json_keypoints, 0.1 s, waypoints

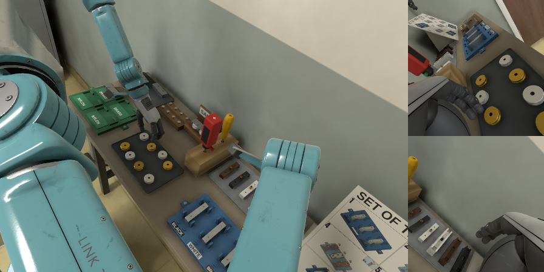R 405 -441 264, 0 0 -100, 100 0 0, 96, tips 15 -12 123, 21 106 124, 4 106 125. L 394 21 53, 0 1 -100, -21 98 1, 44, tips 15 -17 125, 24 -76 126, 7 -76 125. Base. Camera 42 -502 706, 56 44 -71, 73 -66 17
{"right": {"points": [405.3, -440.2, 383.6, 347.5, -440.6, 263.5, 463.5, -440.5, 263.7], "thumb": [15.0, -12.0, 123.1], "index": [21.2, 105.6, 124.3], "middle": [4.0, 106.3, 125.3]}, "left": {"points": [394.3, 20.2, 173.5, 387.8, 52.1, 53.7, 401.1, -10.2, 53.3], "thumb": [14.7, -17.4, 124.7], "index": [24.2, -75.9, 125.7], "middle": [6.5, -76.2, 125.3]}, "base": [0.0, 0.0, 0.000]}

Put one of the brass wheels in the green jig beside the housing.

{"right": {"points": [405.4, -440.6, 383.2, 347.3, -440.7, 263.2, 463.3, -440.7, 263.1]}, "left": {"points": [392.8, -6.7, 163.3, 393.1, 25.1, 43.3, 393.5, -38.0, 43.2], "thumb": [14.7, -17.5, 124.7], "index": [24.2, -76.0, 125.7], "middle": [6.5, -75.7, 125.3]}, "base": [0.7, 0.1, 0.000]}
